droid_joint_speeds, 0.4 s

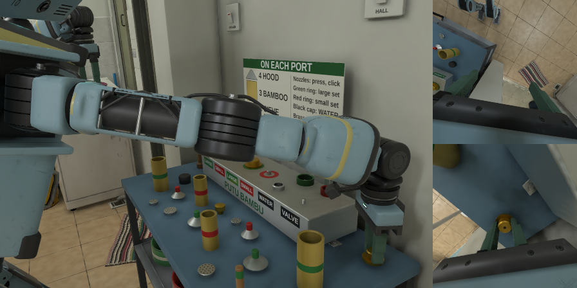R joints 100 57 -97 38 -79 72 -157, 522 -645 22, 0 0 -100, 69 72 0, 27. L joints 141 66 -85 124 -65 107 -117, 362 300 346, 0 1 -100, 0 100 1, 110. Torso joints 424. Base. Camera -90 -898 463, 61 73 -30, 75 -66 -7

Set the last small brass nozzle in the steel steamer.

[0.42, 0.34, 0.00, 0.79, -0.26, 0.31, 0.40, 1.00, 0.00, 0.00, 0.00, 0.00, 0.00, 0.00, 0.00, 0.00, 0.000, 0.000, 0.000, 0.000]
